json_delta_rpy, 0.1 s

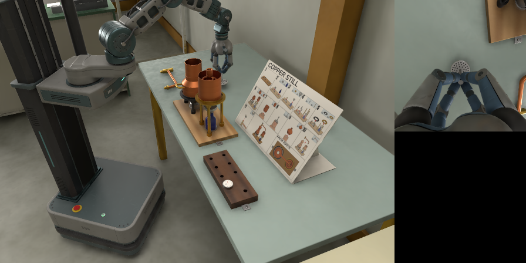R 536 413 816, 1 0 -100, -93 36 0, 8, tips 0 -12 157, 14 0 157, 0 15 157, -13 0 157. Base. Camera 889 -1000 1534, -27 75 -60, 95 30 -4

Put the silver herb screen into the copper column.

{"arm": {"position": {"x": -1.8, "y": -4.1, "z": 22.7}, "grip": 0.00, "index": {"index_x": -1.8, "index_y": 0.0, "index_z": -1.1}, "middle": {"middle_x": 0.0, "middle_y": -1.9, "middle_z": -1.6}, "ring": {"ring_x": 1.0, "ring_y": 0.0, "ring_z": -1.0}}}
